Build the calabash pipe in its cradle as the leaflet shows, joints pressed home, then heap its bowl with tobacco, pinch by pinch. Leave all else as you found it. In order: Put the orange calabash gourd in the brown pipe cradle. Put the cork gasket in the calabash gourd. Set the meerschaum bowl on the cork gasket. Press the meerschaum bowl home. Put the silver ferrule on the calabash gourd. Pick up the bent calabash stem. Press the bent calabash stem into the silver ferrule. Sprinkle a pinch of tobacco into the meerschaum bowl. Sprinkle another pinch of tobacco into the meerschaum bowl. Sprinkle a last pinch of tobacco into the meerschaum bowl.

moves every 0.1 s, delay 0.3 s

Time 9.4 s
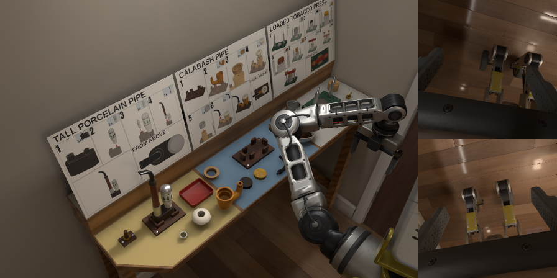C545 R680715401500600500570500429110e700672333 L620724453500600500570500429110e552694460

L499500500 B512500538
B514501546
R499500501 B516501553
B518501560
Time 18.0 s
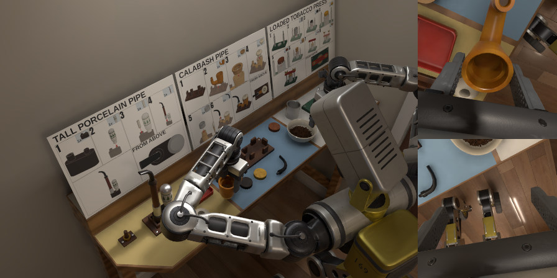C545 R599731508500600500588500547110e669684495 L511749450500600500583500444059e477705388

L512497522500471500500e508490521
R500500500 L511496521501470500500e509491521
L511496521501470500500e509492520
L512496522500471500500e511491521
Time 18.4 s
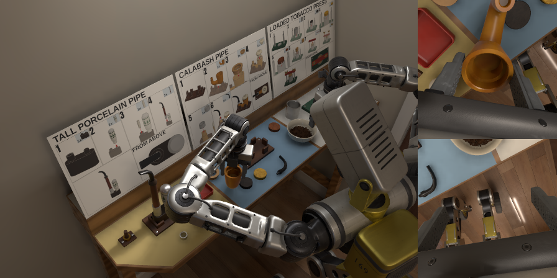C545 R599731508500600500588500547110e669684495 L516747460500600499599500484059e480701399

L512497522500471500500
L511496522500471500500
L511496521501471500500
L511496521501471500500
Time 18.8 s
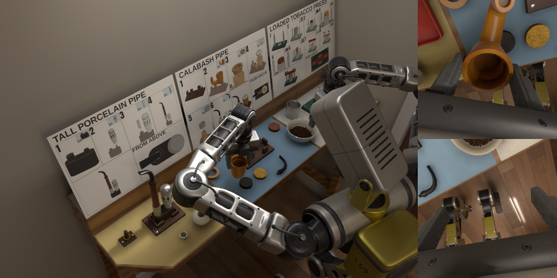C545 R599731508500600500588500547110e669684495 L521745469500600499596500528059e484697408

L511497522501471500500
L512497522500471500500e516492518
L512498521500471500500e517492518
L511499521501471500500e516494517
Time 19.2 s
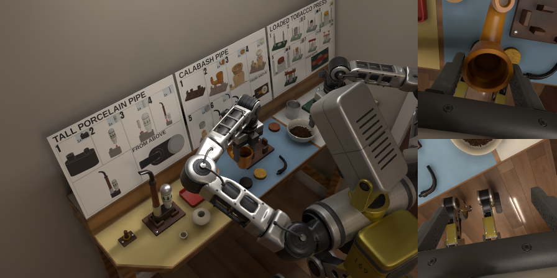C545 R599731508500600500588500547110e669684495 L526744479500600499575500566059e490694417

L511501522501471500500e516496517
L512501522500471500500
L512502521500471500500
L511504521500471500500
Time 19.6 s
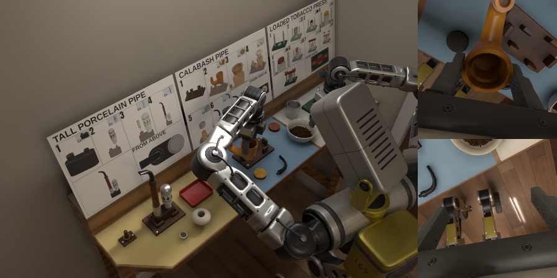C545 R599731508500600500588500547110e669684495 L531743488500600499539500592059e497692425

L511505522501471500500
L512505522501471500500
L512505522500471500500e523500516
L511505521500471500500
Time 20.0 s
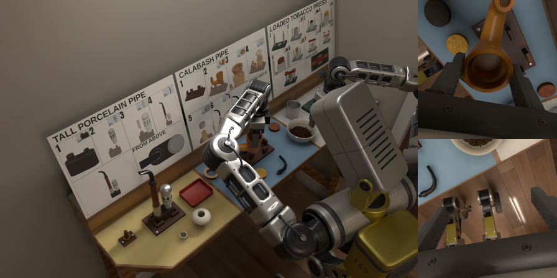C545 R599731508500600500588500547110e669684495 L536744497500600499496501600059e505691433

L511504521501472500500
L509504517501477500500
L506503512500483500500
L503501506500491500500
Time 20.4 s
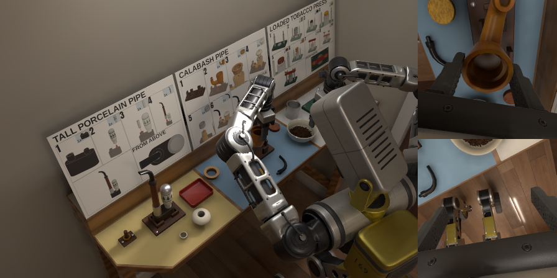C545 R599731508500600500588500547110e669684495 L541746507501600499454501589059e515692440

L501500502
hold
hold
L499507500500501501500
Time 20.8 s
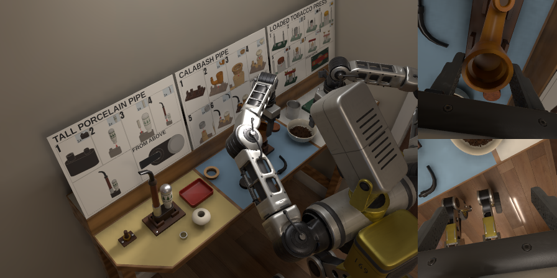C545 R599731508500600500588500547110e669684495 L544747512501600500433501574059e521694444

L498514501499501502500
L499519501
L501519500
L500516499
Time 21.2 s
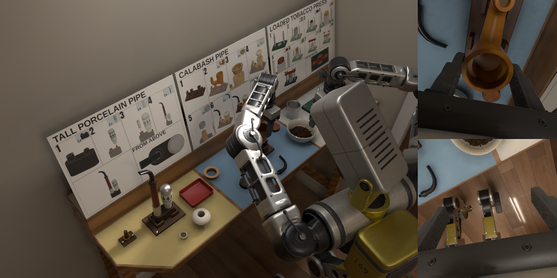C545 R599731508500600500588500547110e669684495 L544749513500600500433500574059e521695444

L499512500
L500507500
hold
hold
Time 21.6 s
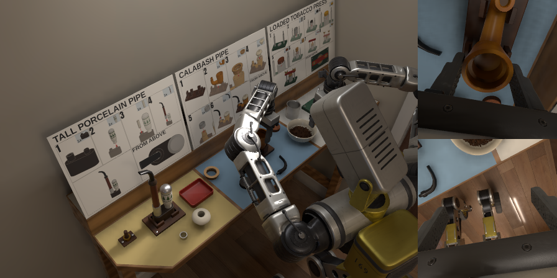C545 R599731508500600500588500547110e669684495 L544757513499600499433500574059e520698445

hold
L500501500500501500517
hold
hold
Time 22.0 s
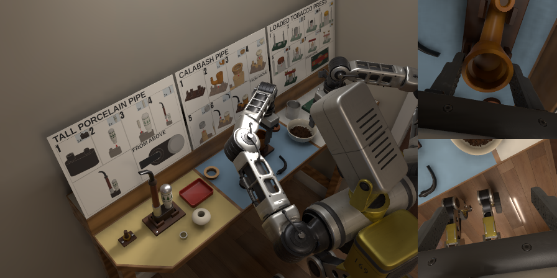C545 R599731508500600500588500547110e669684495 L544758513499600499433500574059e520699445

hold
L500497500
L500487500e504491499
L499478499500501500500
L493480495500506500500
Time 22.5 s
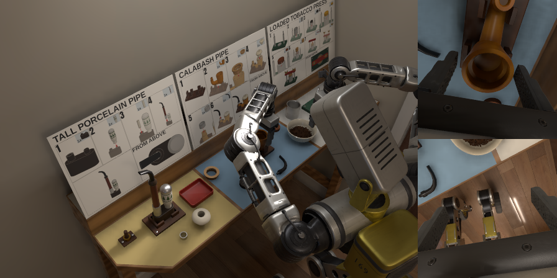C545 R599731508500600500588500547110e669684495 L544758513499600499434500575076e520699445

L486489491500513500500
L477500485500521500500
L473507481500527500500
L471509480500529500500
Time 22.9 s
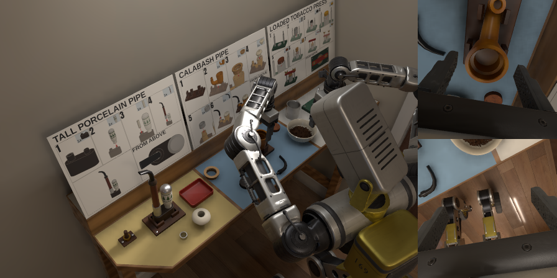C545 R599731508500600500588500547110e669684495 L542751511499600500439500579076e519695444

L470510479500529500500e471503480
L470510479499529499500e473503478
L470509479499529499500
L470509479500529500500
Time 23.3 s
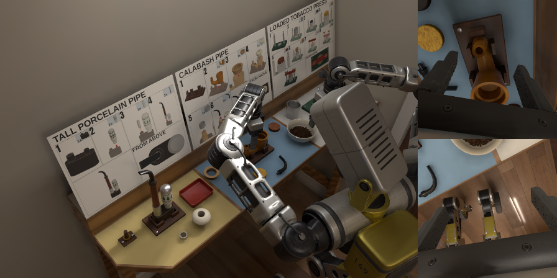C545 R599731508500600500588500547110e669684495 L530753503499600500474499597076e507696437

L470509480500529500500
L471510480500529500500
L471510479500530500500
L470509479500529500500e483506476
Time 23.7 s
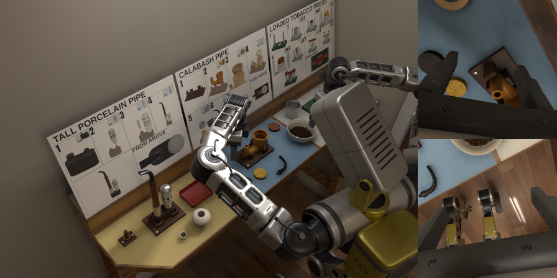C545 R599731508500600500588500547110e669684495 L517757494500600501518499598076e496698427

L471509480499528500500e486505478
L477507484499523500500e489506481
L483506488500517500500e493504488
L491503494500509500500e496502492
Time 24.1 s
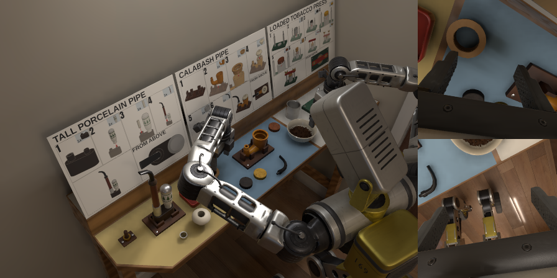C545 R599731508500600500588500547110e669684495 L504762485500600501558499582076e487702416

hold
L500500500
hold
L500501500500500500496
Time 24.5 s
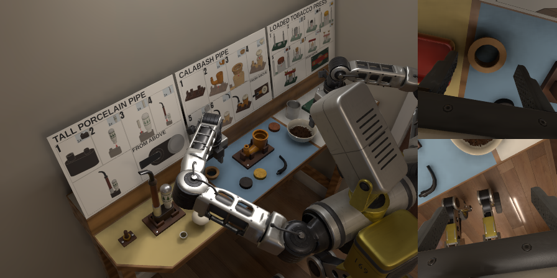C545 R599731508500600500588500547110e669684495 L498764481501600501574499567076e483703410

L500507500
L500513500499500501500
L500515500
L500513500
L500508500
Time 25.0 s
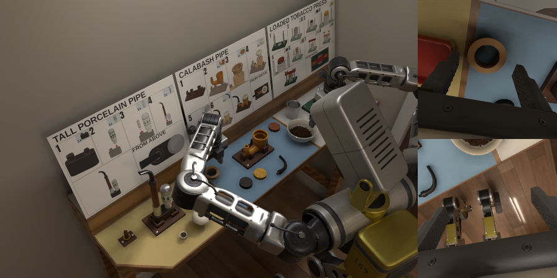C545 R599731508500600500588500547110e669684495 L498765481500600501574499567072e483704410

hold
hold
L500499500500500500463
hold
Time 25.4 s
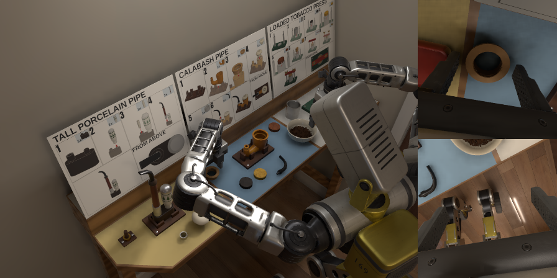C545 R599731508500600500588500547110e669684495 L498770481500600500574501568072e483706411

L500500500
hold
hold
hold
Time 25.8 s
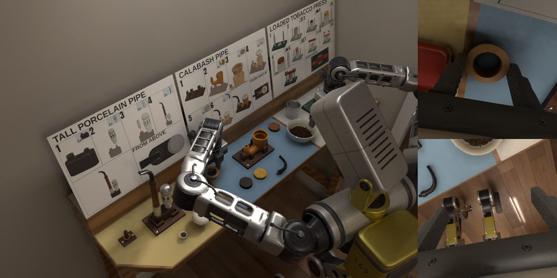C545 R599731508500600500588500547110e669684495 L498770481500600500574501568055e483706411

L500487500
L502474501
L511466507
L521467514e512483515
L531471522e518484524
L537477526e522488529
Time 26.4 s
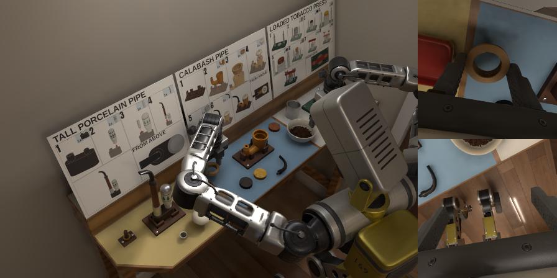C545 R599731508500600500588500547110e669684495 L499763481500600500574500568055e484704411

L539481527e525489530
L540482528e528490530
L541485528e531493530
L542489529e534496530
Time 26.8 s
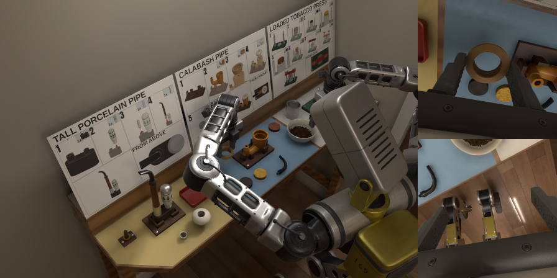C545 R599731508500600500588500547110e669684495 L512751491500600499574501568055e491698420

L543493529501500499500e536498530
L541497528e538501528
L533500523
L524501517
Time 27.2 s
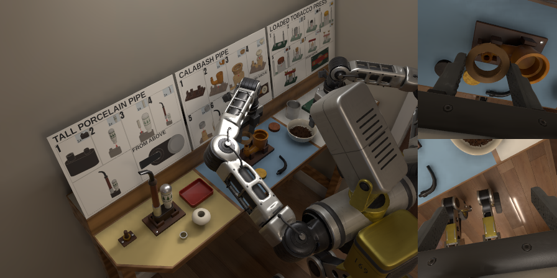C545 R599731508500600500588500547110e669684495 L530745503500600499574501568055e505695434

L512500509
L504500503
hold
hold
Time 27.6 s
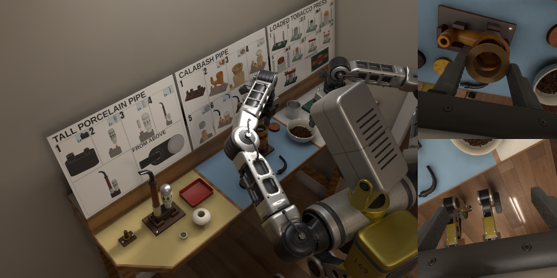C545 R599731508500600500588500547110e669684495 L544745512500600500574500568055e519696444

L499511500500500501500
L499520500
L499521500
L499515500
L500509500
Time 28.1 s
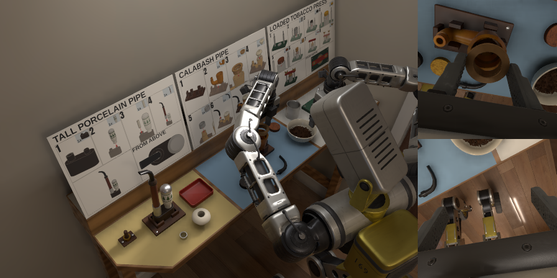C545 R599731508500600500588500547110e669684495 L544746512500600500574500568055e520697445

L500503500
hold
hold
L500502500500501500515
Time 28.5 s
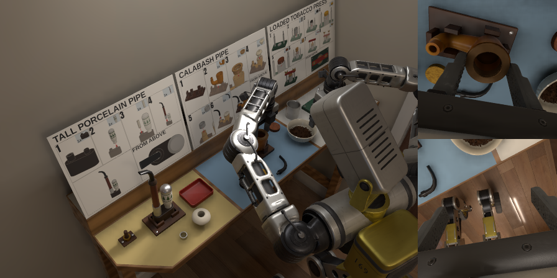C545 R599731508500600500588500547110e669684495 L543753512499600500574500568055e518700445

hold
L500502500500500500500
hold
L499495498
L497487495
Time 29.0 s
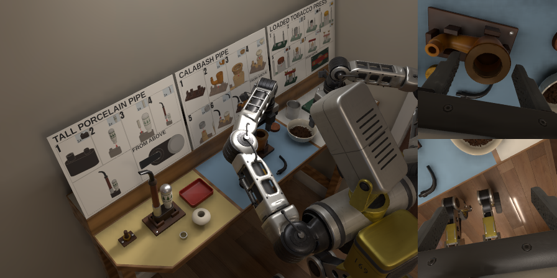C545 R599732508500600500588500547110e669684495 L543753513499600500574500567070e518700445

L490484485e486486489
L481491472
L474497462500500500503
L472499458
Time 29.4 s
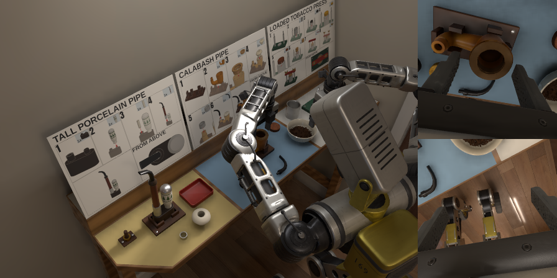C545 R599731508500600500588500547110e669684495 L543750511499600500574500567070e517699444

L471499456
L471500455e466496459
L470499455e470497458
L470499455e472501456
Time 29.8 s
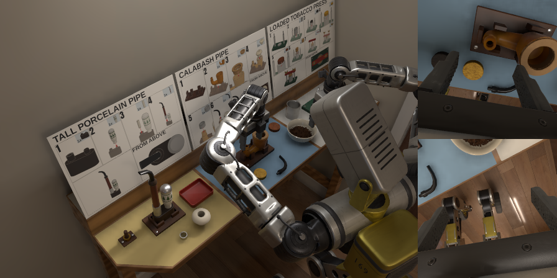C545 R599731508500600500588500547110e669684495 L531748494499600501574500567073e502695432

L470500456499500500504e475504455
L470502456e479507455
L470503456e481510452
L470505455e484514450
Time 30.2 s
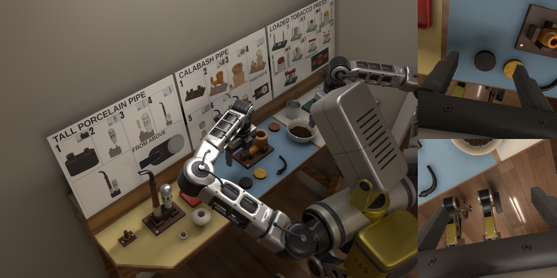C545 R599731508500600500588500547110e669684495 L519748475499600501574500567073e488694413

L471508456499500500503e488515450
L471510457e492517451
L471512457e496519452
L472513458
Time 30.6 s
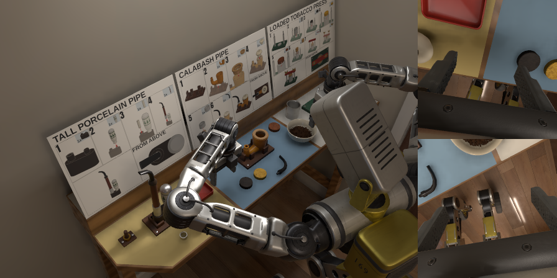C545 R599732508500600500588500547110e669684495 L506750456499600501574500567080e479698392

L476512463
L481509470
L487506481
hold
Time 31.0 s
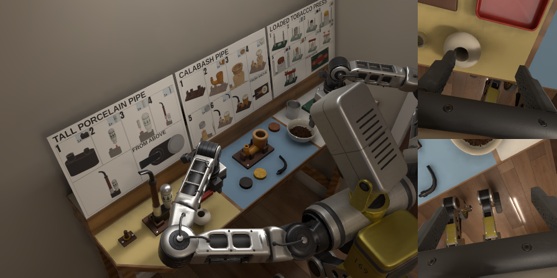C545 R599731508500600500588500547110e669685495 L494755438500600500574500567080e477707370

L499501499
hold
L500500500
L500506500500500499497
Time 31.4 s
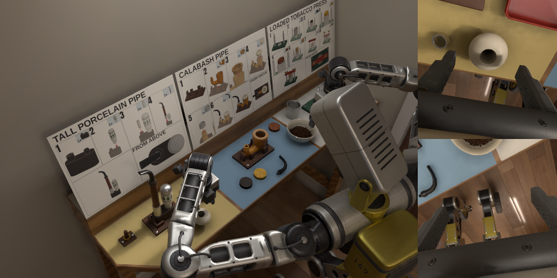C545 R599731508500600500588500547110e669684495 L489757431499600500574500567080e479712360

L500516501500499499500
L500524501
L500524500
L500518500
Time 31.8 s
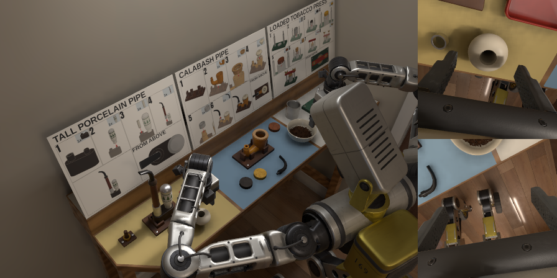C545 R599731508500600500588500547110e669684495 L489759431500600500574500567077e478712360

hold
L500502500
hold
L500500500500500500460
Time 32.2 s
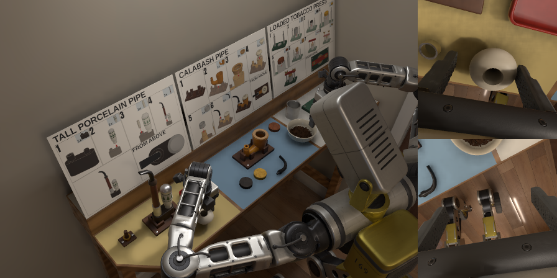C545 R599731508500600500588500547110e669684495 L489768431500600500573500568078e478714360

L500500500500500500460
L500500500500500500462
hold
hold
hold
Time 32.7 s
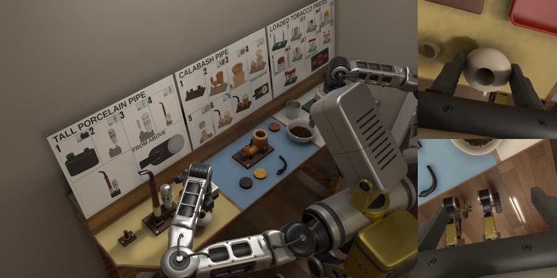C545 R599731508500600500588500547110e669684495 L489768431500600500573500568058e478715360

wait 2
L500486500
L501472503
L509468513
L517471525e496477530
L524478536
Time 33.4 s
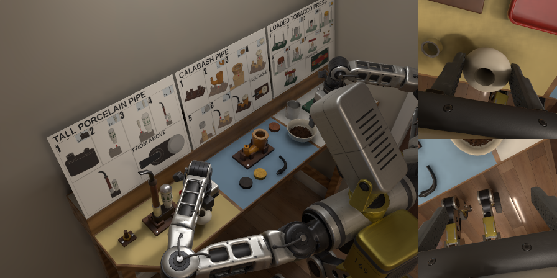C545 R598731508500600500588500547110e669684495 L489764431500600500573500568058e478714360

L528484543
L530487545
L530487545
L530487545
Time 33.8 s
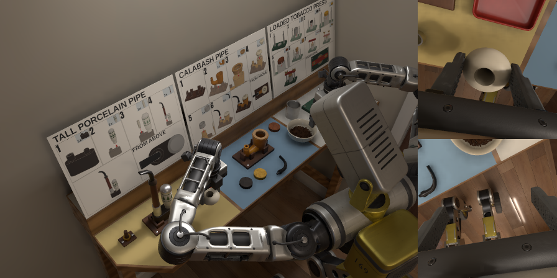C545 R599731508500600500588500547110e669684495 L497753443500600500573500568058e477706372

L530487545e517482550
L530487545e521483548
L530488546e524487547
L530490546e526491545
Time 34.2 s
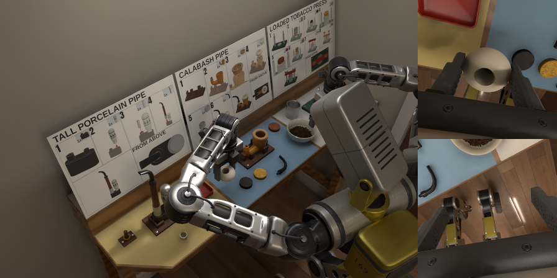C545 R599731508500600500588500547110e669684495 L511747463500600499573500568058e480698395

L530492546e530494544
L531495546e533498543
L531498546e537501542
L530500546e541503540
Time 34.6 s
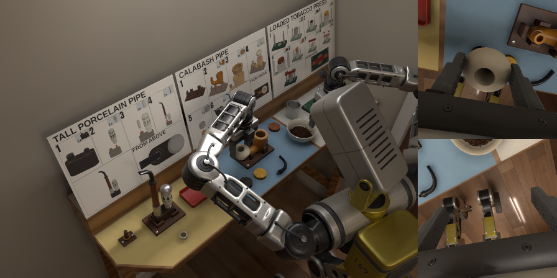C545 R599731508500600500588500547110e669684495 L524742483500600499573500568058e491692416

L528502545
L523502537
L517502527
L508501515
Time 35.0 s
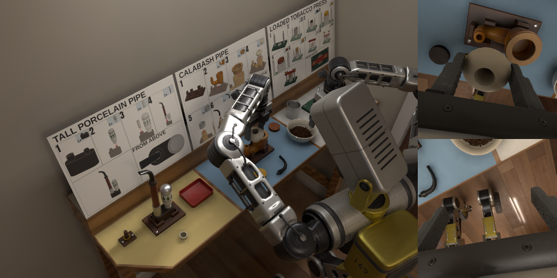C545 R599731508500600500588500547110e669684495 L537741503501600499573500568058e507692435

hold
hold
hold
L499503501498500504500
